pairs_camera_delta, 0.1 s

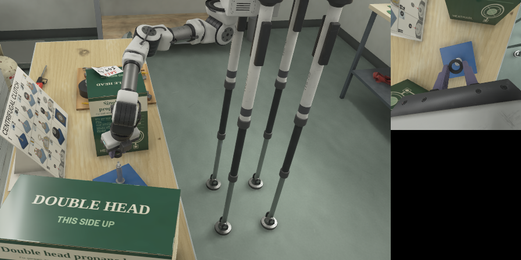R -260 73 1208, -27 53 81, 79 -36 50, 32. Base. Camera 1035, 6 -77 -64

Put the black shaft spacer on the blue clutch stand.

position x=+0 y=+3 z=+3 grip=-10 | base forward=+0 left=+0 turn_left=+0.0
